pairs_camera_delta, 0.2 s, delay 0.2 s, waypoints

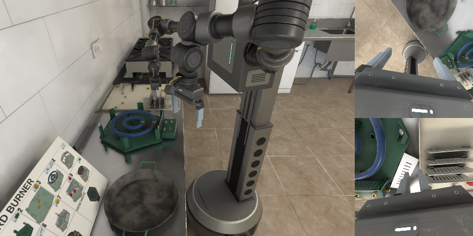R -153 -141 1435, -8 83 56, -15 -56 81, 22. L 31 -6 755, 1 84 55, -62 -42 66, 110. Base. Camera 790, -1 -84 -54

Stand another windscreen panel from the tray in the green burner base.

R: position x=+23 y=-16 z=+37 rotation rx=+0.9 ry=-30.0 rz=-21.5 | L: position x=+0 y=+1 z=+0 rotation rx=+0.2 ry=+0.2 rz=+0.4 | base forward=+0 left=+0 turn_left=+0.1
